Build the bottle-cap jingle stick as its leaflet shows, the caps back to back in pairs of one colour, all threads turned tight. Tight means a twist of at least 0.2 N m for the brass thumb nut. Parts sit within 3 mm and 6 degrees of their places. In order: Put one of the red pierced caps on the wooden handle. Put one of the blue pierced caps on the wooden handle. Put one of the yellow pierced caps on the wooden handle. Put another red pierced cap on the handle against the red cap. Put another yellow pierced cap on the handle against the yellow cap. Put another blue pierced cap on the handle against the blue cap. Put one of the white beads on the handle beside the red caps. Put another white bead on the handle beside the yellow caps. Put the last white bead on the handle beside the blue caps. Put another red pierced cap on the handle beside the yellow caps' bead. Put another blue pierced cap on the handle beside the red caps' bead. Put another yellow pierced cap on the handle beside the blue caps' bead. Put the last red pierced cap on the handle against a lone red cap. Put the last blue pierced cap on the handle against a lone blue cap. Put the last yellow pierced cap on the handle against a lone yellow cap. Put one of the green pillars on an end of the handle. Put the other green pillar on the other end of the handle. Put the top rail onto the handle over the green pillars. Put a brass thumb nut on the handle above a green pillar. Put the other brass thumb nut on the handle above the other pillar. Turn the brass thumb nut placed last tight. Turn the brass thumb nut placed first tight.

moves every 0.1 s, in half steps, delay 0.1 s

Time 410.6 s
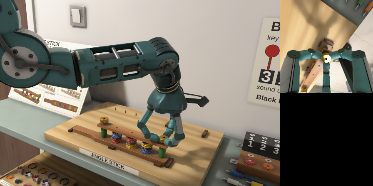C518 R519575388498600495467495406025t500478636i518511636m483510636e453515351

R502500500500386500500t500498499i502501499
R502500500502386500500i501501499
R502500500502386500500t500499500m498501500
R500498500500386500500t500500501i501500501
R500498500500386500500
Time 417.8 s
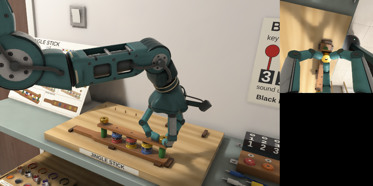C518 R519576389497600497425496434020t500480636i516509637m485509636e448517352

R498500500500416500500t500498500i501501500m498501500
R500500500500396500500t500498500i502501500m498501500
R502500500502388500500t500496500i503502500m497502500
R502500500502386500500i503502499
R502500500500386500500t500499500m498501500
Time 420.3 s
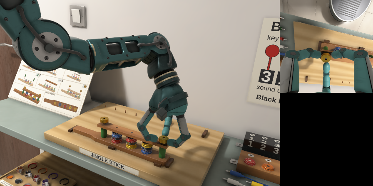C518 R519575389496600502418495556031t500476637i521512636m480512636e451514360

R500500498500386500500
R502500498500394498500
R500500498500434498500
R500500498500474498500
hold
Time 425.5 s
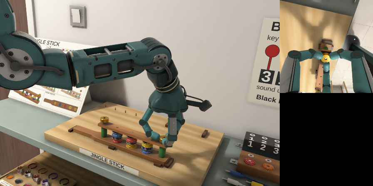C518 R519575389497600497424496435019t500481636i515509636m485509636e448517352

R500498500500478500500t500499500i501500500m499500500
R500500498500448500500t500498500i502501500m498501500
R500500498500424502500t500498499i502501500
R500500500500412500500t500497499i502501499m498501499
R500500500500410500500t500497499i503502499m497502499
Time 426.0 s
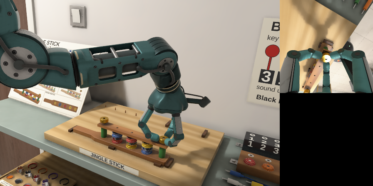C518 R520575388498600496457495410025t500478637i518510636m483510637e453515351

R500500500500408500500t500498500i502501500
R500498500502428500500i502501500m497502500
R500500500502464500500
R500500500
Ri501500501
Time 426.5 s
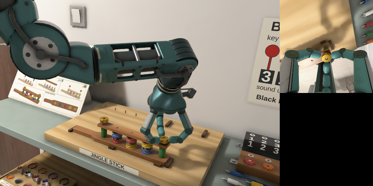C518 R520575389501600496514496401031t500476637i520512636m479512636e459512352

hold
Rt500501500
hold
R500502500
hold
hold
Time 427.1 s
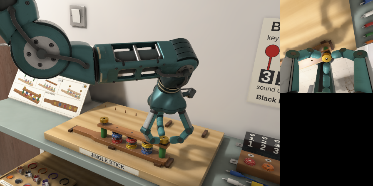C518 R520575389501600496513496401031t500476637i521512637m479512636e459512352

hold
R498500500500504500500t500505500i495497500m504498501
R500500500500508500500
R500500500500518500500m504498500
R500500500500528500500t500504500i500500499m505497500
R498500500500536500500t500499500m505497500
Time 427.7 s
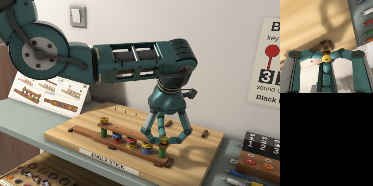C518 R520575389500600496504496400023t500481637i517510637m482510637e457513352

R498500500500540500500t500501498i496497497m503498498
R500500500500542500500t500505495i489494493m508495493
R502500500500538500500t500510493i485491490m512493489
R502500500500524500500i486492491
Rt500511493i485491490m513492490
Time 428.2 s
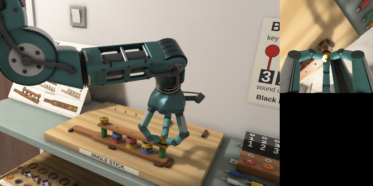C518 R519576389498600496470496405020t500481636i516509635m485509636e453515351

Rt500512492i484490488m515491488
Rt500514491i482489487m517490487
R500500500500502500500
Ri482489487
R500500500500504500500i482489486
R500500500498506500500
R502500500498512500500
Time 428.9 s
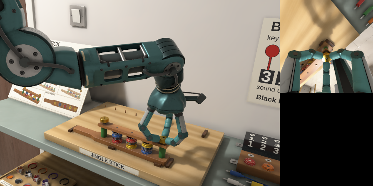C518 R519575389499600496468496406020t500481636i516509636m485509636e452515351

R502500500500520500500
R500500500500528500500
R500500498500534500500t500514490i482488486m516490486
R502500500500530500500i482488487m516490486
R502500500i482488487m516490486
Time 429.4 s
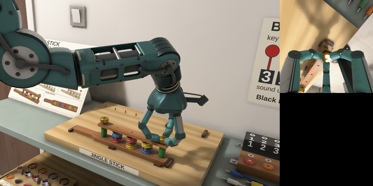C518 R519575389498600496448496415020t500481636i516509636m485509636e450516351

Ri482488486m516490486
Ri483488486m516490486
Ri483488486m516490486
R502500500500504500500i483488487m516490486
R500500498500508500500i483488487m516490486
R500500498500512500500i483488487m516490486
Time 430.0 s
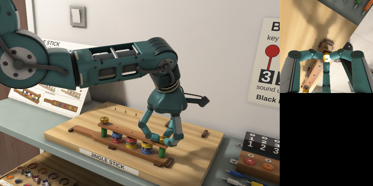C518 R519575389498600496445496417019t500481636i516509636m485509636e450516351

R502500500500518500500i483488487m516490486
R502500500500524502500i483488487m516490486
R500500498500530500500i483488487m516489486
R500500498500532500500i483487487m516489486
R502500500500532500500i483487487m516489486
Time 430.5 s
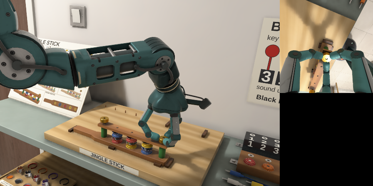C518 R519575389497600497430496428019t500482636i516509636m485509636e448517351

R502500500500526500500i483487487m516489486
Ri483487486m516489486
Ri482487486m517489486
Ri482487485m517489485
Ri482487485m517489485
Ri482487485m517489485
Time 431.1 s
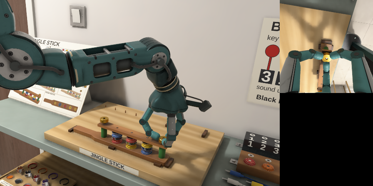C518 R519575389497600497421496438020t500482636i516510637m485509636e447517352

Ri483487485m516489485
Ri483487485m516489485
Ri483486485m516489485
Ri483486485m516489485
Rt500508495i490492493m510494493
Rt500501500i499499500m501499500
Rt500499500i501500500m499500500
Rt500498500i501501500m499501500
Rt500497500i502501500m498501500
Rt500497500i502501500m498501500
Rt500495500i505503500m494503500
Ri504502500
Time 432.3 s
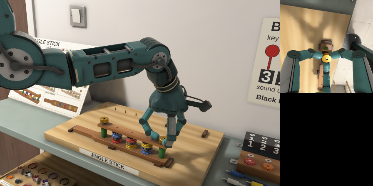C518 R520575389497600497421496439026t500478636i519511637m482510637e447517352

Rm496502500
hold
Ri500500499
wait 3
R500500500500496500500
R500500500500488500500
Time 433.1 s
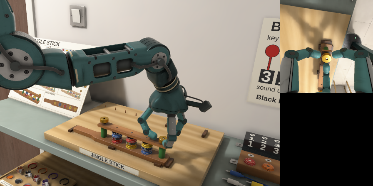C518 R519576389497600497422496438034t500475636i522513636m478513637e447517352

R500500500500456500500
R500500498500420502500
R500498498500400500500
R502498500502392500500
R502500500502390500500
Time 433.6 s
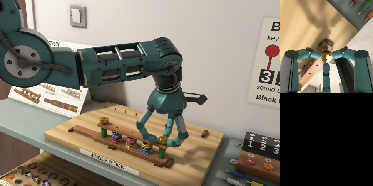C518 R519575388499600495479495402034t500475636i522513636m478513637e454514351

R502500500500392500500
R500500500500392500500
R502498500500392500500
R502498500500392500500
R500500500500390500500
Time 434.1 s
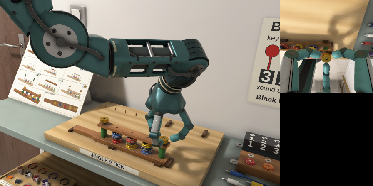C518 R520575388504600497570495429034t500475636i522513636m478513637e469505356

R500500500500390502500
R500498502500392502500
R500498502500392500500
R500500502500392500500
R500500502500390500500
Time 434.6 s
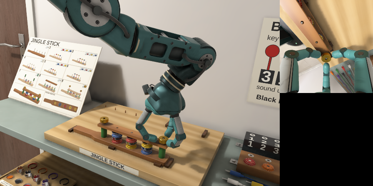C518 R520576388504600501598495520034t500475636i522513636m478513637e478493366

R500498502500390500500
R498498502500392500500
R498500502500392500500
R498502500500390500500
R500500500498390500500
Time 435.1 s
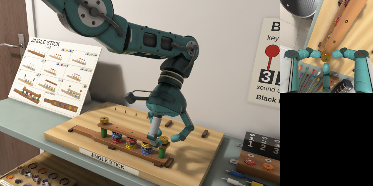C518 R520575389501600505536495593034t500475636i522513636m478513637e471498370

R498500500498392500500
R498500500500392500500
R498500500500392500500
R498500500500392498500
R498500500500392498500
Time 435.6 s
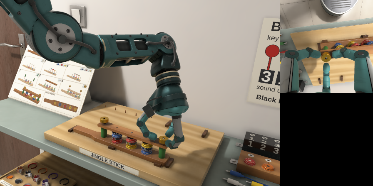C518 R520575389497600504442495581034t500475636i522513636m478513637e457510364

R498500498500390500500
R500500498500390500500
R500500498500398500500
R500500498500436498500
R500500498500476498500
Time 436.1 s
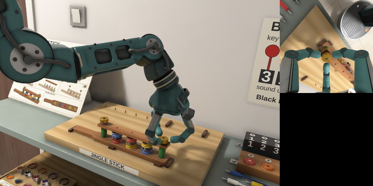C518 R519575389495600500400495508034t500475636i522513636m478513637e448516356

hold
hold
hold
hold
R495484505t500497500i503501500m498501500
R489470512500496502500
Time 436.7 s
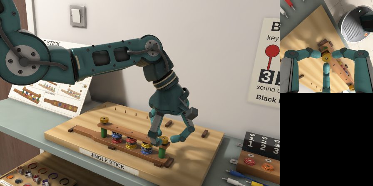C518 R519575389496600500400496506034t500475636i522513636m478513637e447516356

R474468536500482502500
R456476558500468502500
R445488572500462502500
R442496576500462502500
R444500576500462502500
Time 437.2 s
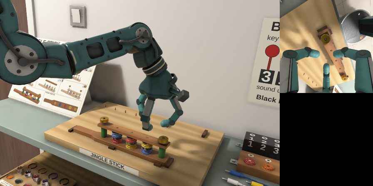C518 R510569401495600498402494484039t500472636i525514636m476514637e443517359

R444500574499462504500
R444500574499462504500
R444500574501462504500
R447500571502462502500
R453500562502466502500
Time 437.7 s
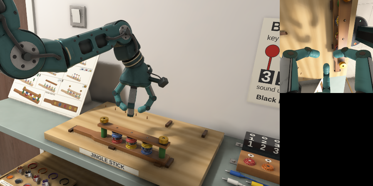C518 R495569421493600495413492451039t500472636i525514636m476514637e441516365

R464500546502476502500
R478500528500486502500
R489500514500494500500
hold
R500500500
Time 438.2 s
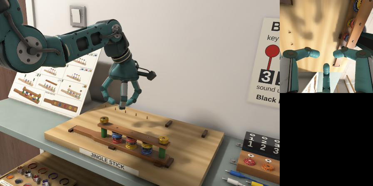C518 R488569430493600494423491437039t500472636i525514636m476514637e440515368

hold
hold
B495500500
B483500500
B467500500
B456500501
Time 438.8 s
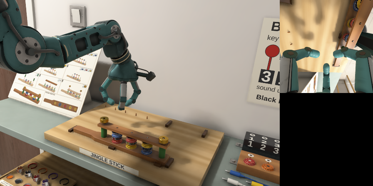C518 R486570428493600494423491437040t500472636i525514636m476514637e437515363

B454500501
B463500500
B479500500
hold
hold
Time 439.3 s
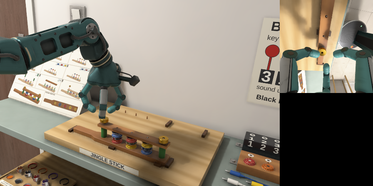C518 R475568409494600495423492437040t500472636i525514636m476514637e429515349

hold
hold
hold
hold
hold
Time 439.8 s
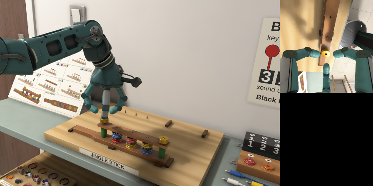C518 R476569411493600495423491437040t500472636i525514636m476514637e429515350

hold
hold
hold
R500508498t500503500i497498500m502499500
R500518500t500503499i498499499m503498499
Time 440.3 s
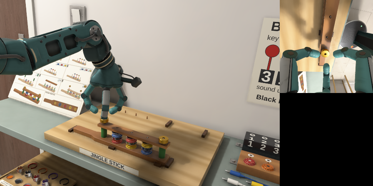C518 R477569412493600494423491437039t500472636i525514636m476514637e429515350

R502522502t500502500i499499500m502499500
R501520504t500501499i498499499m502499499
R502518502t500503499i496498498m504498498
R500514500t500499500i499500500m501499500
Rt500502500i497498499m503498499
